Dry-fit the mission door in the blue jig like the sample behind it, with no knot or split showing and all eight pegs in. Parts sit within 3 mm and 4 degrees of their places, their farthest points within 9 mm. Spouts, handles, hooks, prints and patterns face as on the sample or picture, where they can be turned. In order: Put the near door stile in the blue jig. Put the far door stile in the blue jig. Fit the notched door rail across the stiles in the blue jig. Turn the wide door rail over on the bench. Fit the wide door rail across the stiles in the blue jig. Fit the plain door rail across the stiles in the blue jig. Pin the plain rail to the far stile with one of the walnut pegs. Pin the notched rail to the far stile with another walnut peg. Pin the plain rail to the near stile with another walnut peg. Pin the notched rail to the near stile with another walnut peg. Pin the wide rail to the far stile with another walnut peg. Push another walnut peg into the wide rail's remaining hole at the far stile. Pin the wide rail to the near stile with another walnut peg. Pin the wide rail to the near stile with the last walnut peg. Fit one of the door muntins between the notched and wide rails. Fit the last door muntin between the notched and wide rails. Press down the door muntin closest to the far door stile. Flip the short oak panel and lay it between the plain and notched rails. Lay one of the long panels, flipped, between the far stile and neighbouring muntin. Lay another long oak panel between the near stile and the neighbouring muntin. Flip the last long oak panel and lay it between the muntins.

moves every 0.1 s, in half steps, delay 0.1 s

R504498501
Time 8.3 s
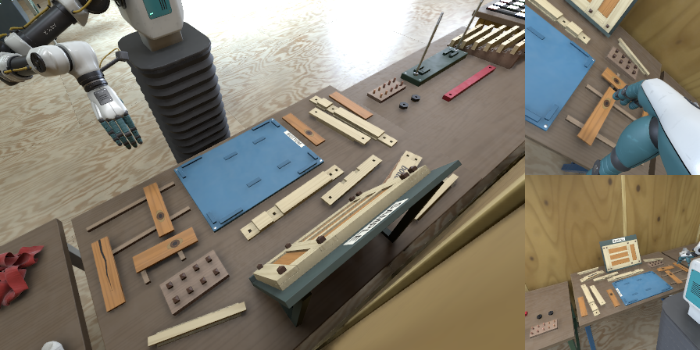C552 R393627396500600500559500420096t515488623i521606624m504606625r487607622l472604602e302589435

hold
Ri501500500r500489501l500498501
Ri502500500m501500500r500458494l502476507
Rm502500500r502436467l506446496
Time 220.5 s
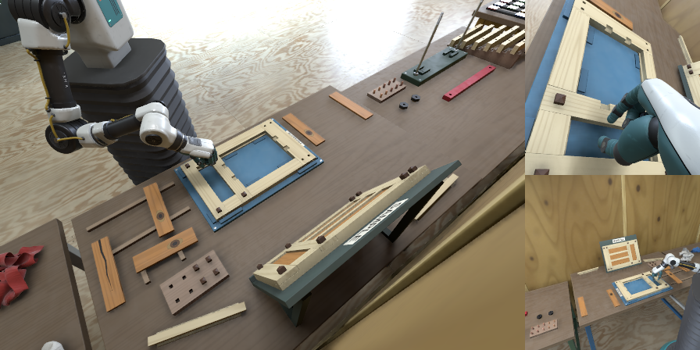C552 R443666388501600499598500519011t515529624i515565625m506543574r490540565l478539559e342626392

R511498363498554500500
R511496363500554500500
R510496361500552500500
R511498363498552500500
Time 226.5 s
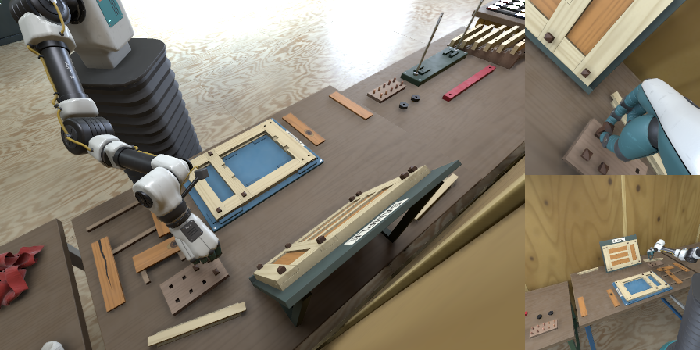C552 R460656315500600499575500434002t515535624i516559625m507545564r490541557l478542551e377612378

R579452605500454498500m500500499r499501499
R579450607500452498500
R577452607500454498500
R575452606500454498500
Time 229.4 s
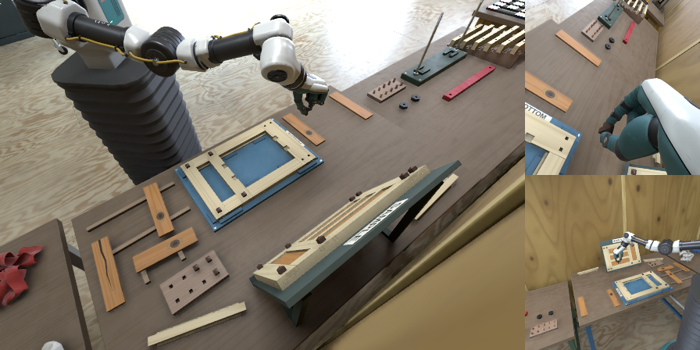C552 R525621403504600502582495558002t515535624i516559625m507545563r490542556l478542551e432580416

R497550503e502552498
R497542503e503546497
R497532503t502512496r500501500e503544497
R497534503e503546497
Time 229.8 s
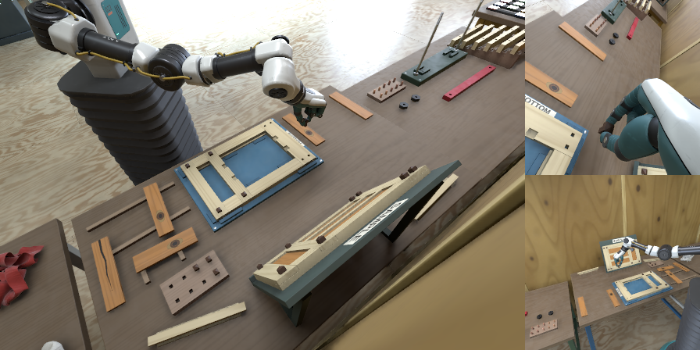C552 R526632403504600503582495558002t515535624i516559625m507545563r490542556l478542551e432591416

R497538503500500500500e503548497
R497536503e503550497
R498534502e503550497
R496538501e503552497
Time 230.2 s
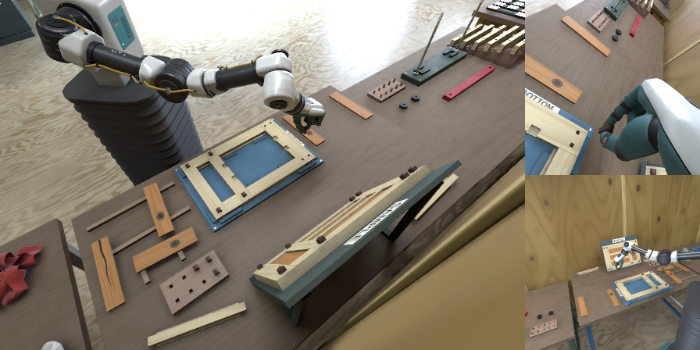C552 R526640403504600503582495558002t515535624i516559625m507545563r490543556l478542551e433601416

R496536501e503550497
R497534503e505548497
R497534503e505550497
R497536503e505552497
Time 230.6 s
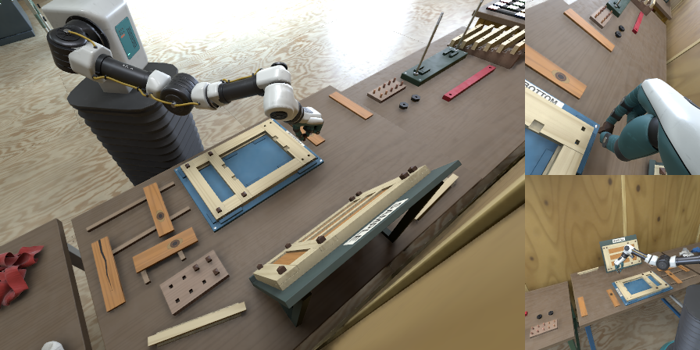C552 R526648403504600503582495558002t515535624i516559625m507545563r490543556l478542551e433612416

R497538503e505554497
R498536502e505552495
R498536502e505552495
R498534502e505554495
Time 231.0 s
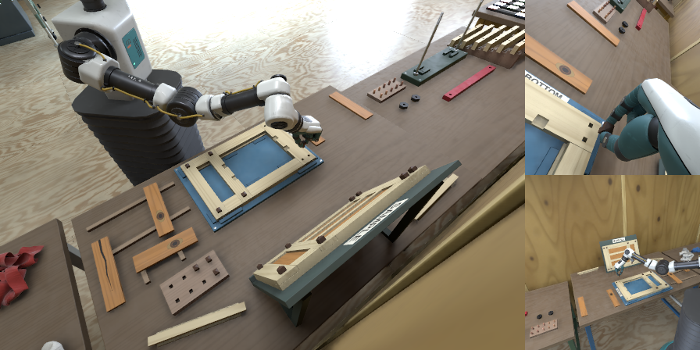C552 R525657403504600503582495558002t515535624i516559625m507545563r490543556l478542551e434626415

R497532503e505556495
R497524503e507554495
R497510503e507538495
hold
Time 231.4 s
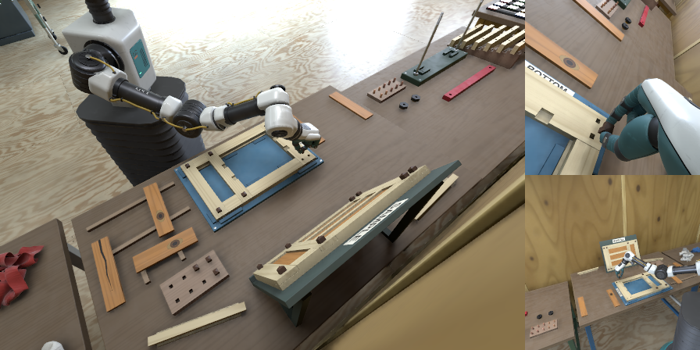C552 R525663403504600503582495558002t515535624i516559625m507545563r490543556l478542551e434635415

hold
hold
hold
hold
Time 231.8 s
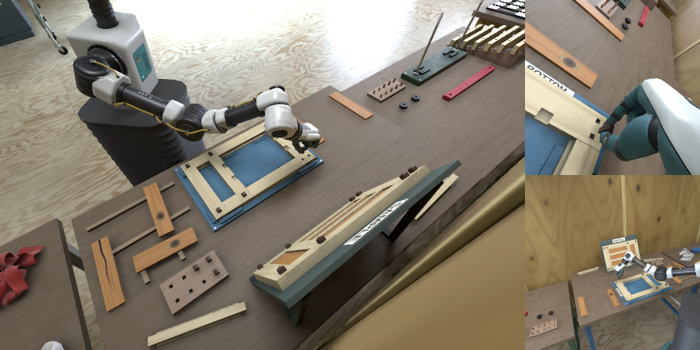C552 R525663403504600503582495558002t515535624i516559625m507545563r490543556l478542551e435637415

R500508502
R500516500500498498500
R498522500
R498520502
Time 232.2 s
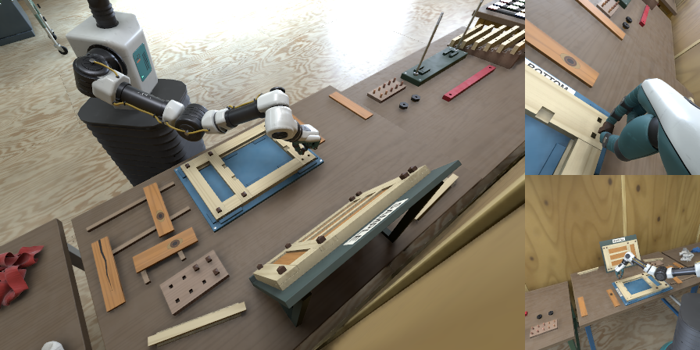C552 R526665403504600503581495558002t515535624i516559625m507545563r490543556l478542551e435637415

R497512503
hold
hold
hold
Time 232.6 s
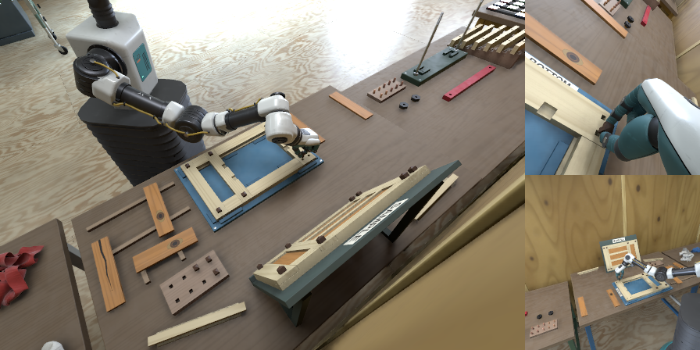C552 R526668403505600503581494558002t515535624i516559625m507545563r490543556l478542551e434638415

R498502502500504500500
R500508500500506500500
R500510500
R498508502
R497508503
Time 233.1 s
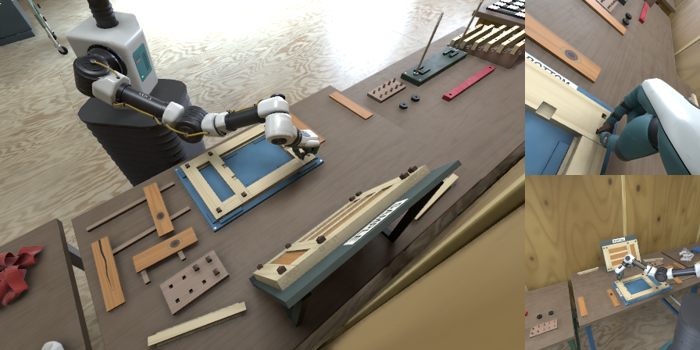C552 R526669403505600503583494556002t515535624i516559625m507545563r490543556l478542551e434639415

R497508503
R497508503
R497510503
R497510503
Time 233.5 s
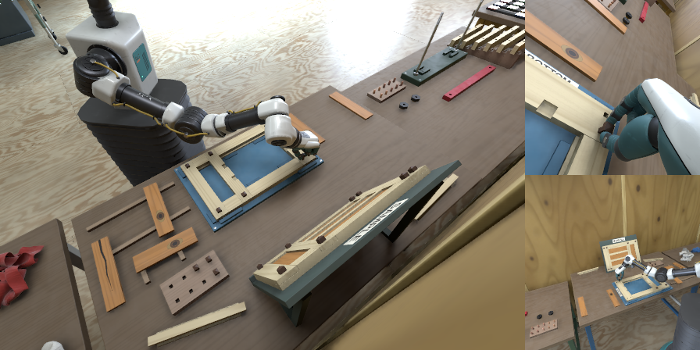C552 R526671403505600503583494556002t515535624i516559625m507545563r490543556l478542551e433640415

hold
hold
R498502502t501506498i501494498
R498496502t500501500i500499500
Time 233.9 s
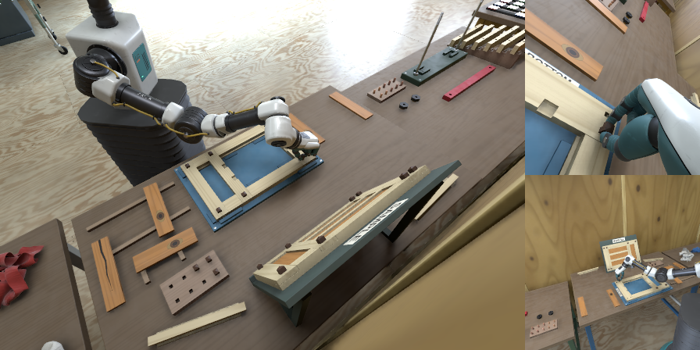C552 R526671403505600503583494556002t515535624i516559625m507545563r490543556l478542551e433640415

R498488502t500498500i500502500
R497480503t500497500i500503500
R497474503
R497472503
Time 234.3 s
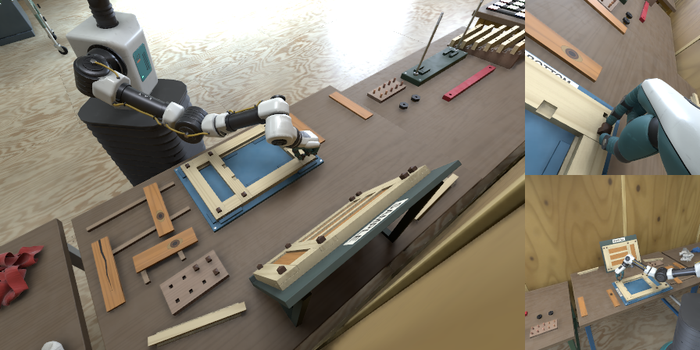C552 R526669403505600503583494556006t515532624i516562625m507545563r490543556l478542551e434639415

Rt500499500m500500502r500498502l500499501
Rt500499500i500501500m500499507r500499504l501498505
Rm500500506r500497505l500498504
Rm500497506r500499506l501498504
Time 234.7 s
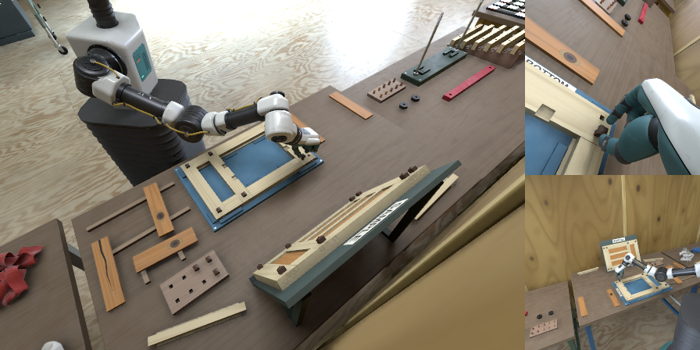C552 R526667403505600503583495556007t515531624i516563625m507544568r490541560l478540554e434639415

Rm500498504l501499504
Rt500504500i500495500m500500505r500500505l501499505
Rr500500503
Ri500495500
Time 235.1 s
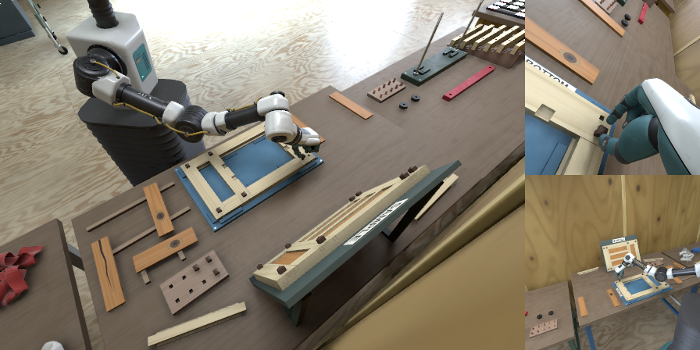C552 R526667403505600503583494556005t515532624i516561626m507543573r490540565l479539559e434639415

Rt500503500i501495500
Rt500503500i501495500
Rt500503500i501495500
Rt499503500i500495499
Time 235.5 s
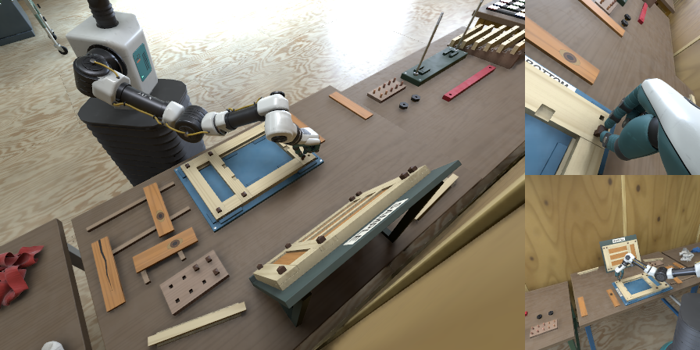C552 R526667403505600503583494556000t515536624i517555626m507544574r490540566l479539560e434639415

Rt499504500
Ri500498500
R497498503t500504500
R497502503t501503499i501498499
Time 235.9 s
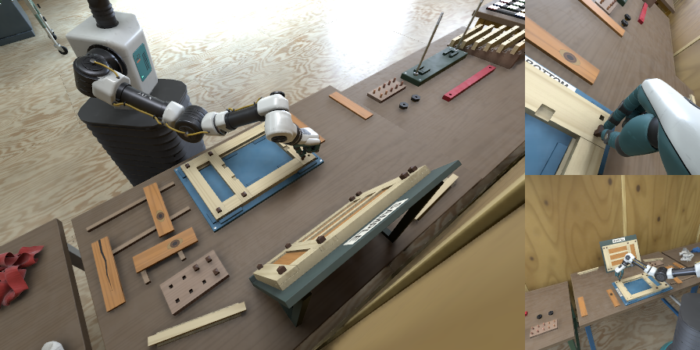C552 R526667403505600503583494556000t515539624i516553626m507544574r490540566l479539560e434639415

R497506503t501512496i502487495m500500498r500500498l500501498
R497510503t502515495i503485494m500500497r500500497l501500497
R497514503t501508498i501492498
R497520503m500500497r500500497l501500497
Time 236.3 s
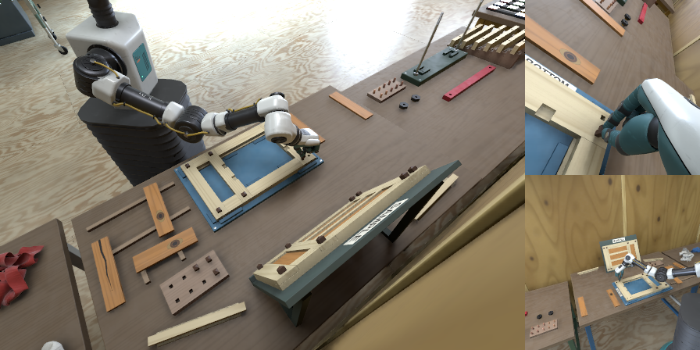C552 R526668403505600503583494556000t516541624i519551626m507544571r490540564l479539557e434639415

R495524503i499492497r500501498l500501499
R495530503
R495534503
R493538503
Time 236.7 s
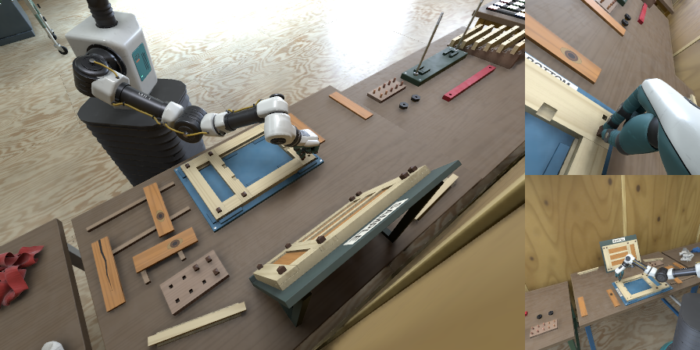C552 R526670403506600503583493556000t514540625i517550625m507544569r490541562l479540556e433640415

R493540503t501504499i500501500m500500502r500500501l500500501
R493538503m500500503r500500502l500500502
R491544504t502511497i502491497
R491546504m499500500l501500500
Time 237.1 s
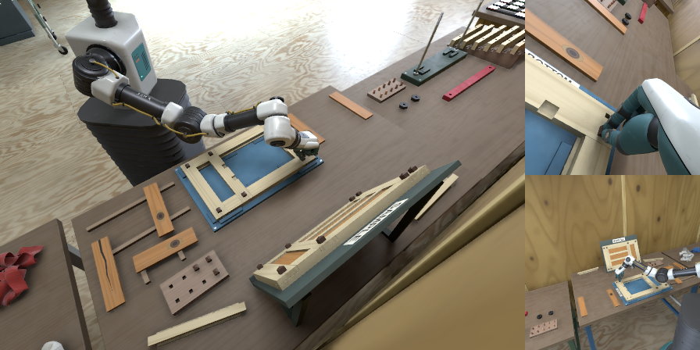C552 R526671403507600503583493556000t514540625i517551625m507544572r490541563l478540557e433641415

R491546502501500506500m500500499r500500499
hold
hold
R495506503499500504500t501508498i500492497
R494472499500500500500t501500499i499501499m500500501r500500501l500500501
